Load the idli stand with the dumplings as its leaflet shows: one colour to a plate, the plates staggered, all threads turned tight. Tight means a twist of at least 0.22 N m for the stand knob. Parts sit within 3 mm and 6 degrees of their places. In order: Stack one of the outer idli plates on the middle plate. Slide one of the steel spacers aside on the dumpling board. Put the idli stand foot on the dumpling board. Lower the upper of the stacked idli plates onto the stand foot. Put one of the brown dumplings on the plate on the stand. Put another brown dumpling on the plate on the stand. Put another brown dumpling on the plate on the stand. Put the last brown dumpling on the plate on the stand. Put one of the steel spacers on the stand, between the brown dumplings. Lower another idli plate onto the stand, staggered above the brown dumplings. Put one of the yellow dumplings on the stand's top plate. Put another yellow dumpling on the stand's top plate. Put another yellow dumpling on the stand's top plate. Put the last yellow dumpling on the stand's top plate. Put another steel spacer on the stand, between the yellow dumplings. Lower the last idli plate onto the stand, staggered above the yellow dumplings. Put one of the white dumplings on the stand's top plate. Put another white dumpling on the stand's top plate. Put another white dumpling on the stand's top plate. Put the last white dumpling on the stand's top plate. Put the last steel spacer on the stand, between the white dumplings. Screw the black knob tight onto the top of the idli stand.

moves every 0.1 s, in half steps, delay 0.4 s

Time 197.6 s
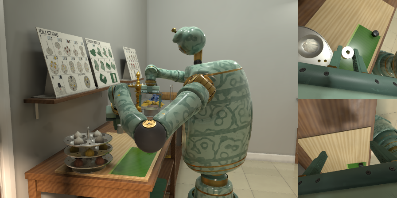C508 R502567637498599483599500486110e567523679 L462568520488577563598499520027e498549424

L424468465500456500500
L444486473500464502500
L471496484498478502500
L492500495
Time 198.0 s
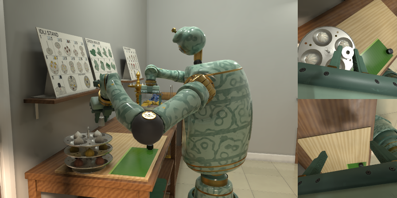C508 R502567637498599483599500486110e567523679 L442558511467576555585499553027e495544424

L500500500
hold
hold
L500506502
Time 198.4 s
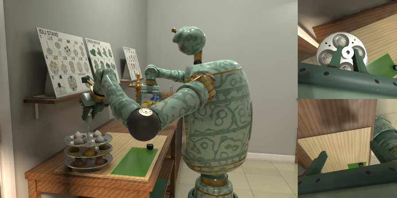C508 R501567637498599483599500486110e567523679 L434556507457577548574500567027e494543425

L498512502
L498516502
L500516500
L502518500
L502516500
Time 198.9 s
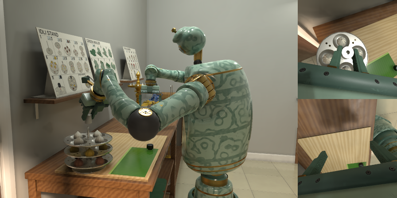C508 R502567637498599483599500486110e567523679 L434557507457577548575500567027e493543425

hold
hold
hold
L500506498
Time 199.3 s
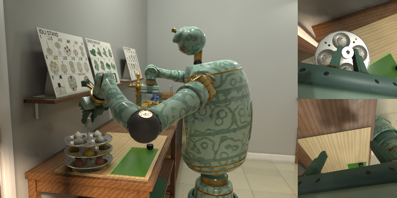C508 R502567637498599483599500486110e567523679 L434561507457577548575500567027e494545425

L500514498e506514500
L500518500
L502516500
L502510500
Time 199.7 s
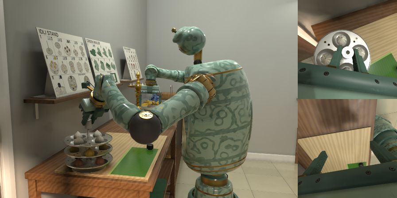C508 R502567637498599483599500486110e567523679 L434562507457577548575500567027e495545425

hold
hold
hold
L502516500
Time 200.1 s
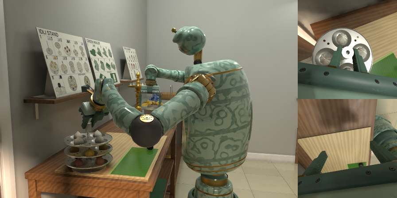C508 R501567637498599483599500486110e567523679 L434565507457577548575500567027e496547425

L502532500
L502536500
L500528500502500500513
L500514500
L502504500500500500500
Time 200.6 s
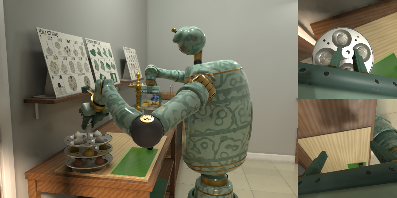C508 R502567638498599483599500486110e567523679 L434568507457577548575500567027e497549425

hold
L502496498
L509484489
L519468479
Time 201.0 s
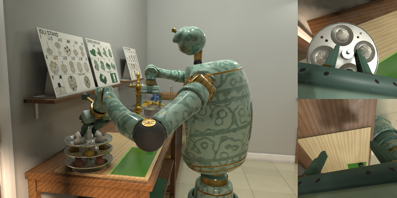C508 R501567637498599483599500486110e567523679 L434573507457576548575500567040e498550424

L526452470
L534448470
L540472497496498496500
L546502531491498491503
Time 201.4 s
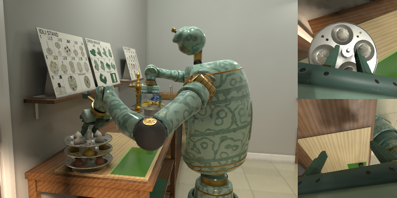C508 R501567637498599483599500486110e567523679 L436569505457576548575500567040e499548422

L558522560487496487500
L569530572483496485500
L575530575483494485500
L577530575483494483500
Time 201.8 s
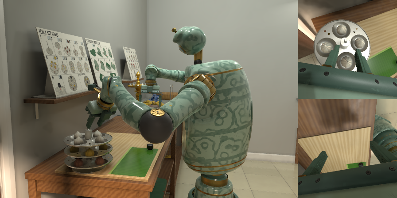C508 R502567637497599483599500486110e567523679 L444564505459579545574500567043e500543420

L575532575483496483500
L575534575483496483503
L575534573483494483500
L575534573485494483500e445492612
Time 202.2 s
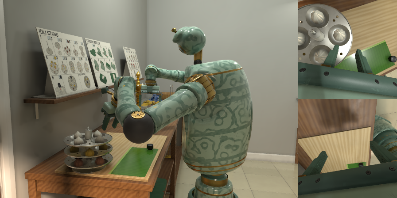C508 R502567637498599483599500486110e567523679 L459570520466588534571500571043e486546434

L575536573485494481500e457494615
L575540571485494481500e467494616
L575540571485494483500e479496616
L575540571487494483503e491506615
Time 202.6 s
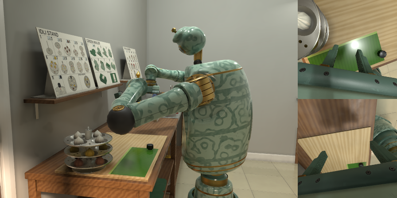C508 R502567638498599483599500486110e567523679 L474578536476595522568501573046e472545456

L575540571487494481500e503512612
L570544568487496481500e512520601
L553548551489496485500e519530573
L534548532493496486500
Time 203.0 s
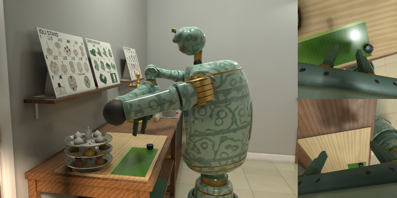C508 R501567638498599483599500486110e567523679 L489587551487599510565501576046e467544481

L517532513497498492500
hold
L502500500
hold
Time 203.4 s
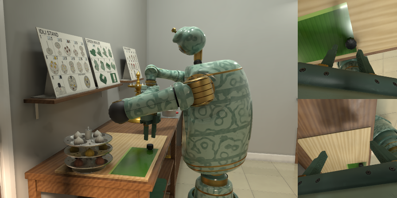C508 R502567638498599483599500486110e567523679 L501597562499600500562501578049e471549498

L500502500
L494516504
L488532507500500500495
L490540507
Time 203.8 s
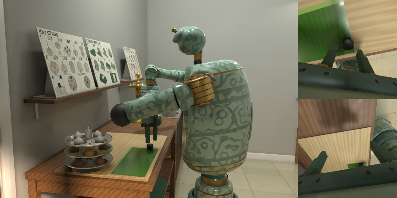C508 R502567638498599483599500486110e567523679 L501598563500600500562500578049e471550498

L496536502
L500522500
L502506498500500500460
L502500500500500500460
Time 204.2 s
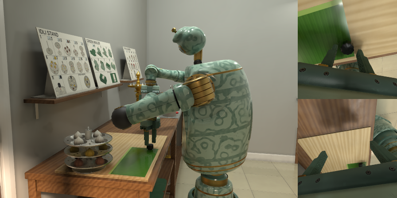C508 R502567638498599483599500486110e567523679 L500603564500600500562500578044e472553498

L500498500500500500490
L500500500502500500490e502508498
L500494500502500500490e500504498
L502468498500498500500e492480505
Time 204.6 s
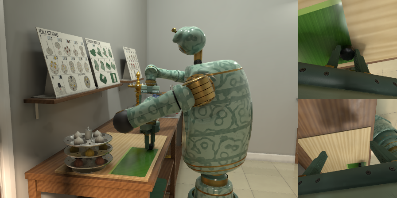C508 R502567638498599483599500486110e567523679 L500607564500600500562500578032e474557497

L498440496500496500500
L481424481500480500500
L460420462498464500500
L441428448498460498500e472430436
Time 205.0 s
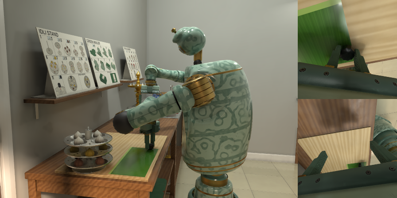C508 R501567637498599483599500486110e567523679 L500604564500600500562500579032e473556497

L430438438500462498500e483446425
L426446433500464500500e491454418
L426448433498464500500e495452418
L426450433498462500500e501452422
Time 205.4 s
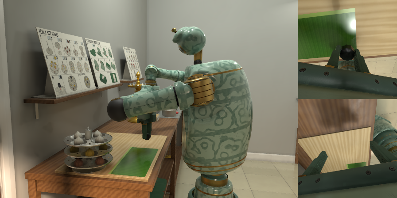C508 R501567638498599483599500486110e567523679 L492589557500600501545500590032e467541490

L424450433498462500500e507454423
L423450431498462500500e512458429
L425450431498462500500
L426450433500462500500
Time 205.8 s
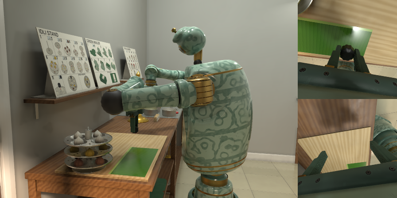C508 R502567638498599483599500486110e567523679 L477578544500600501519499598032e466531473

L426448435500462500500
L426448433498462500500
L426450433498464500500e516468467
L426450435500464500500e514474473
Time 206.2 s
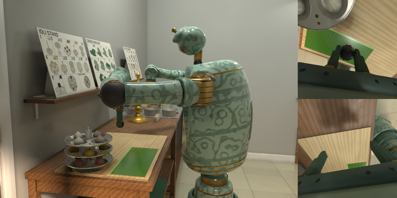C508 R501567638498599483599500486110e567523679 L461567529500600501492499600032e469523458

L428452436500464502500e514476475
L440468444498466502500e509482485
L455486457498472502500
L475496478498484502500
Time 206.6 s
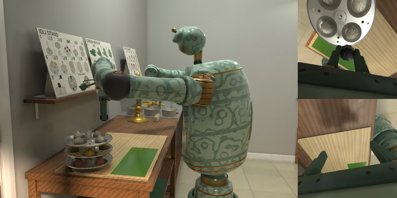C508 R501567638497599483599500486110e567523679 L445557515501600501465500594032e473516450

hold
L500498500500500500500
hold
L502500500
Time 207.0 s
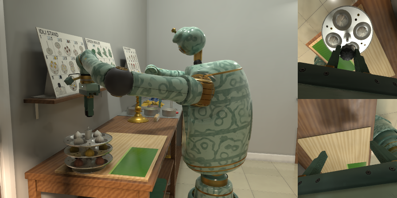C508 R501567637498599483599500486110e567523679 L435552506500600500448500585032e474514448

L502504500
L502518500
L502534500
L500538500
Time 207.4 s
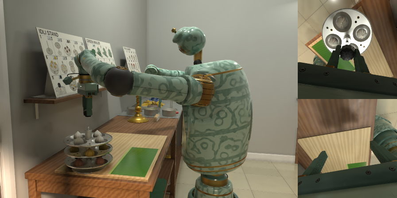C508 R501567637498599483599500486110e567523679 L435552506500600500448500585032e474513448

L500532498
L502524500
L502518500
L500516500
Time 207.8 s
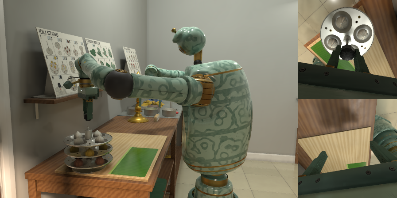C508 R501567638498599483599500486110e567523679 L435557506500600500448500585032e474516447

L502516500
L502510500
hold
hold
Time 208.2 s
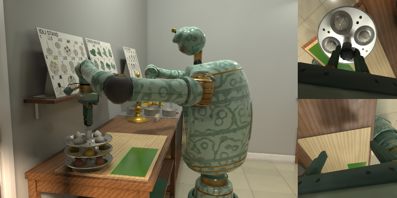C508 R501567637498599483599500486110e567523679 L435563506500600500448500585032e474520447

L500512500
hold
L502512498
L504512498
hold
L502512498
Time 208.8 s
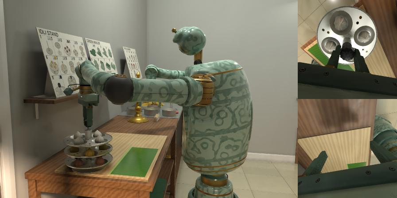C508 R502567637497599483599500486110e567523679 L435563506500600500448500585032e474520447

hold
L500512502
hold
L502514500
hold
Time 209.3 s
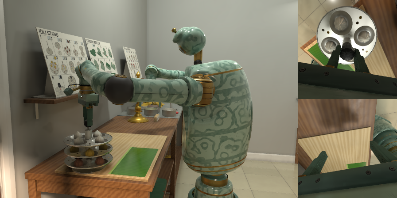C508 R502567638497599483599500486110e567523679 L435563506499600500448499585032e474520446

hold
hold
L502496498
L502480498
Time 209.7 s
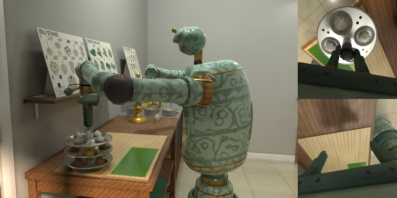C508 R502567638497599483599500486110e567523679 L435563506499600500448499585032e474520447

L500462500
L502456500
L502458500
L500466500
L500480500
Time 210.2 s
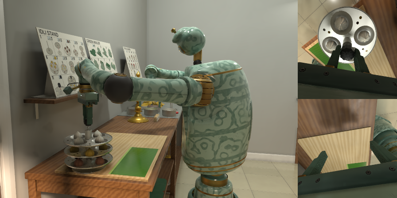C508 R501567637498599483599500486110e567524679 L435559506500600500448500585032e474517447

hold
hold
hold
L500518500
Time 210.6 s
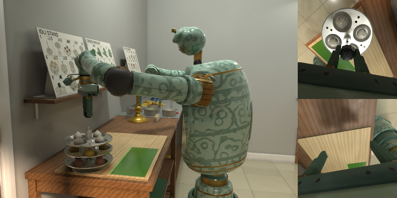C508 R501567638498599483599500486110e567523679 L435552506500600500448500585032e474513448

L500536500e498530496
L500540498
L500532498
L502524500
L502520500
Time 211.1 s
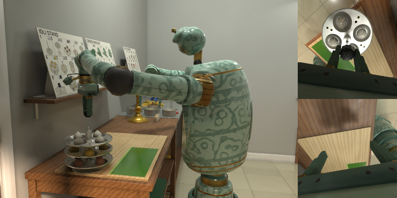C508 R502567638497599483599500486110e567523679 L435555506500600500448500585032e474515447

L500516500
L500516500
L502510500
L502504500
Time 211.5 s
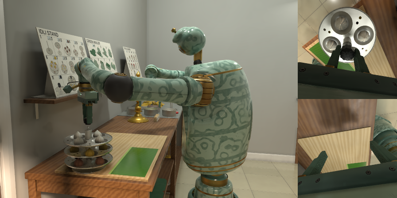C508 R502567637498599483599500486110e567523679 L435561506500600500448500585032e474519447

hold
hold
hold
hold
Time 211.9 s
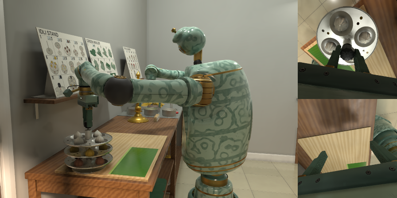C508 R501567637498599483599500486110e567523679 L435564506500600500448500585032e474521446

L502498502
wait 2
L502502502
L502508502
L502510502
L502510502502506500500
L504508502500546500500
L504508502500588500500
L504508502500608498500e496538506
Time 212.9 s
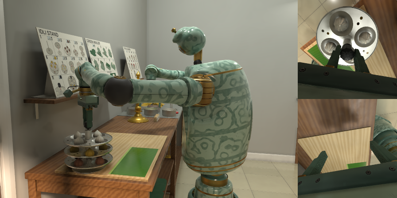C508 R501567637498599483599500486110e567523679 L435565506500600500448500585032e474521446

L504508502500614498500
L504508502500614500500
L504508500500614500500
L504508500500614498500e499538510
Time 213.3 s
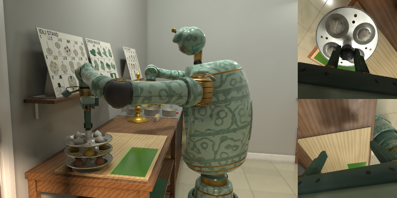C508 R501567638498599483599500486110e567523679 L435565506499600500486500599032e473525447

L502508500500614498500e499530510
L502508500500614500500e500516504
L502508498500614500500e502504498
L502508498500614500500e502504498
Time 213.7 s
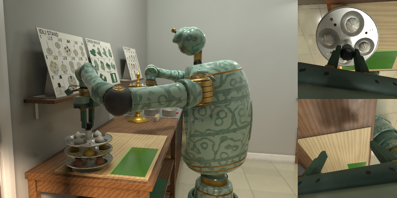C508 R502567638498599483599500486110e567523679 L435565506499600500563500577032e473532449

L502508498500614500500e500508500
L500508498500614500500e500508500
L500508498500614500500e500504500
L500508498500614500500e502504500
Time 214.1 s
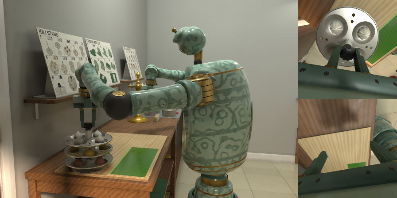C508 R502567638497599483599500486110e567523679 L435565506500600501600500506032e473533449

L498506498500614500500e502510500
L498506498500614500500e500506500
L498506498500614500500e500504500
L498506500500614500500e502504498
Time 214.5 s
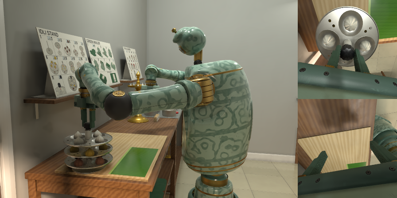C508 R502567637497599483599500486110e567523679 L435565506500600500573500431032e473533449

L498506500500614502500e502504498
L496506500500614500500e500504500
L496506502500614500500e500508502
L498506502502614502500e502506498
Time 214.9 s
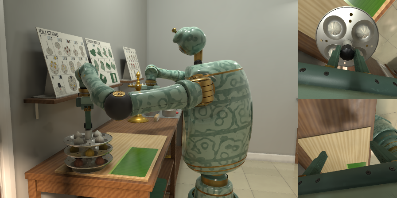C508 R502567637497599483599500486110e567523679 L435565506500600500498500400032e473533449

L500506502502614500500e502506500
L500506502500614500500
L500506502500614500500
L502506504500614500500
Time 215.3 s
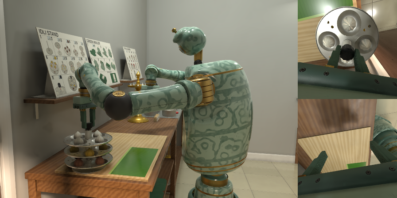C508 R502567637497599483599500486110e567523679 L435565506500600500426500433032e473533449

L502506504502606500500
L502506504502570500500
hold
hold
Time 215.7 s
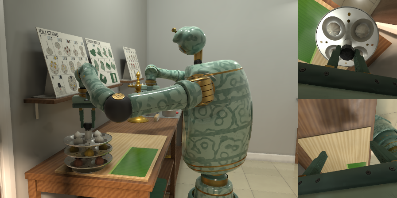C508 R502567637498599483599500486110e567523679 L435565505500600500400500509032e473537451

hold
L504504502500502500512
L504502502
hold
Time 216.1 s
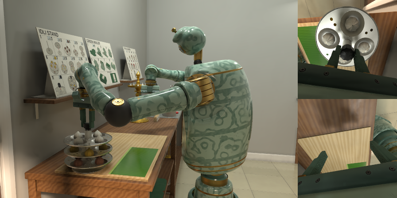C508 R502567637497599483599500486110e567523679 L435565506500600500412500548032e473539452

L500498500502492500500
L500498500500454500500
L500498500500412500500
L502498500500390500500
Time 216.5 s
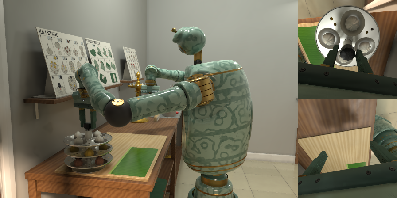C508 R502567638498599483599500486110e567523679 L435566506500600500413500548044e473540452

L502498498500386500500e501474488
L500498498500386500500
L500500500500386500500
L500498500500386500500
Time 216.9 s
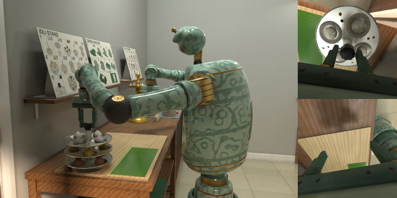C508 R502567638498599483599500486110e567523679 L435566506500600500400500497044e473535450

L502498500500386500500
L502498498500386500500
L502498498500388500500
L500498500500388500500
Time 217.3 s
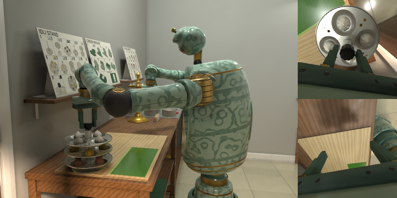C508 R501567637498599483599500486110e567523679 L435566506500600500435500424044e473529448

L500500500500386500500
L502500500500386500500
L502498500500386500500
L502498500498386500500
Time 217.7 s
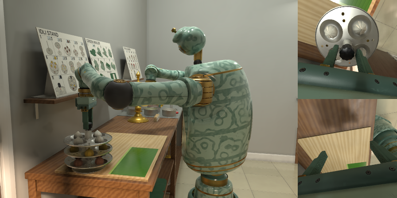C508 R501567637498599483599500486110e567523679 L435566506500600500502500400044e474524447

L500498500498386500500
L500498500500386500500
L502500500500388500500
L502500500500388500500
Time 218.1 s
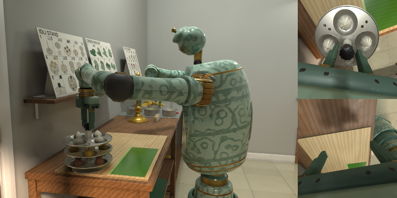C508 R501567637498599483599500486110e567523679 L435566506500600501576500435044e474518446

L502498500500386500500
L500498500500386500500
L500498498500386500500
L500498498500386500500
